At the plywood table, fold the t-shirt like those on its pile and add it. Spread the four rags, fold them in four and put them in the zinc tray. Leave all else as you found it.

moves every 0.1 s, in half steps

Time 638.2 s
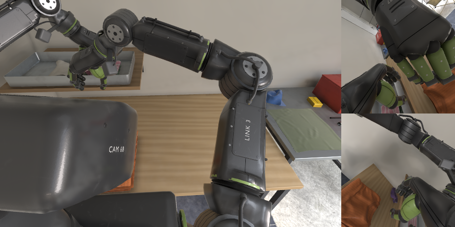C540 R444574368487593534401490490045t515517624i521576626m504576626r487577622l473579609e544551339 L442574396487596525401489491045t515483625i521423625m504423625r488423622l473421610e385551327

hold
hold
hold
R511500499494504500500 L500502497498496496500
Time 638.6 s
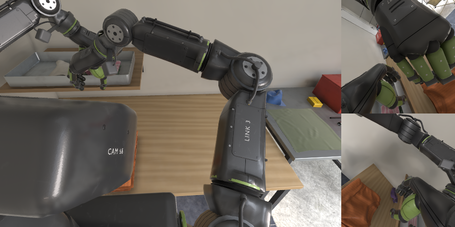C540 R444574369487594533401490490045t515517624i521576626m504576626r487577622l473579609e544551339 L442574396488596525401490491045t515483625i521423625m504423625r488423622l473421610e385551327

R521500497487510499500 L495504493495490493500
R531500498480516501500 L490508491494484489500
R538502502475520501500t500501500l500499500 L487514491494480486500
R543506503472522502500 L483518493492478485500
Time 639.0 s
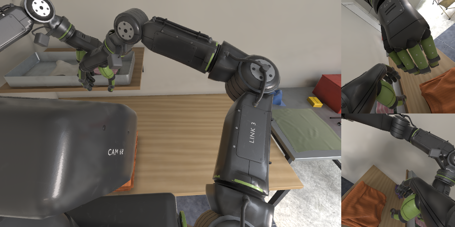C540 R451575369489598519401488505044t515517624i521576626m504576626r487577622l473579609e548552339 L440577395493598519402498478045t515483625i521423625m504423625r488423622l473421610e380553325

R544508504472522502500i500499500m500499500r500499500 L483520493492478485500
R546508503473522503500 L481520491494476486500
R548508503473524503500e536510489 L480520490494474486500
R548510503475524504500e538510488 L478520489495474488500
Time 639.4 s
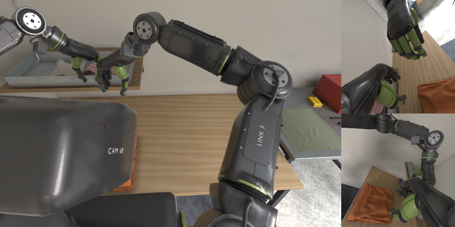C540 R461577370489599501404489524043t515518624i521575626m504575626r487576622l473578609e555555337 L436582393501599513408506461045t515483625i521423625m504423625r488423622l473421610e372557322

R550510501475524507500t500501500i500499500l500499500e540514488 L477522487495474488500
R550510501475524507500 L475522489495472488500
R551510503476526506500i500499500m500499500 L472524489497470489500e466506469
R553514504476526506500 L471526488498468490500
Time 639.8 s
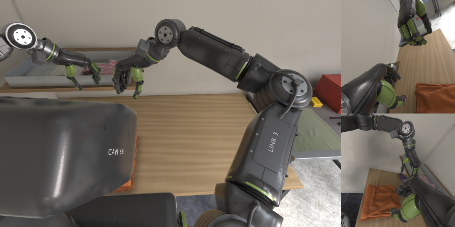C540 R471580370482597485411490544041t515519624i521574626m504575626r487576622l473578609e565558334 L430587391507599511420512441045t515483625i521423625m504423625r488423622l473421610e363559315

R554514502478526507500t500501500i500499500r500499500 L471526485497468492500
R555514501481526507500 L469528486497468492500
R557514502481528507500l500499500 L468528488495466493500
R555516504483528507500e542514471 L467530486497466495500
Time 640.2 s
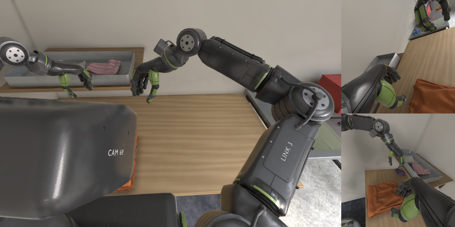C540 R483583371472593475422493562040t515519624i521574626m504575626r487575622l473577609e575562328 L423594389510599510438514423045t515483625i521423625m504423625r488423622l473421610e356560308

R554516505483528507500m500499500e541514469 L465530485497466497500
R551514503485526508500e539516468 L465530485499466499500
R551518503486526509500 L464530487499464499500
R550516504488526511500 L462530485499464499500e486498474
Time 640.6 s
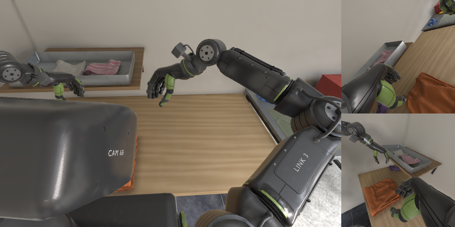C540 R493587372461588472437496577040t515519624i521574626m504574626r487575622l473577609e584566321 L415601387508599511460514409045t515483625i521423625m504423625r488423622l473421610e352561301

R548518506488526511500t500501500r500499500l500499500 L461530484500464500500e487498475
R548518506489526512500 L461532484501464501500e487504478
R547518504492526512500 L459532485501466501500e489508482
R546516503492526512500 L459530485501466501500
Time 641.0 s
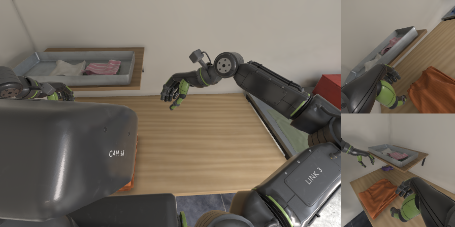C540 R503591374448581475453497588039t515520624i521574626m504574626r487574622l473576609e592571313 L406608384505599514485515402045t515483625i521423625m504423625r488423622l473421610e349562296

R544516504492526512500i500499500 L459530485501464501500
R544518504492526512500 L459532485501464501500
R543518503494526510500 L459532485501466501500
R541518505494526510500 L457532486500466503500
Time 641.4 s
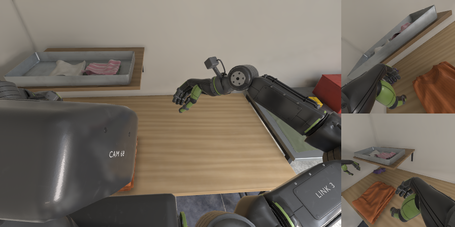C540 R512595375436575482472499596038t515520624i521573626m504574626r487574622l473576609e597577304 L397615381500599516511516402045t515483625i521423625m504423625r488423622l473421610e346565293

R539516505496524510500 L459528485502466504500e495522503
R531514501498520509500 L467522489502472504500e496518504
R523510501498514506500 L475516492501480501500
R511504499 L487508494500490500500
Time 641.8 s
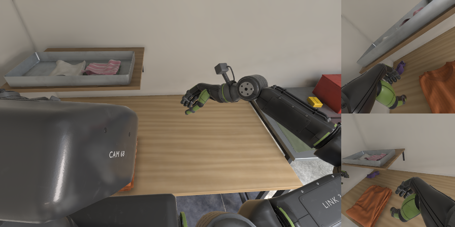C540 R518598377430571489484500599038t515520624i521573626m504574626r487574622l473576609e601580298 L390620380495598517529518406045t515483625i521423625m504423625r488423622l473421610e345568293

R504500498500502500500
hold
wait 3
R499496499 L499498499
hold
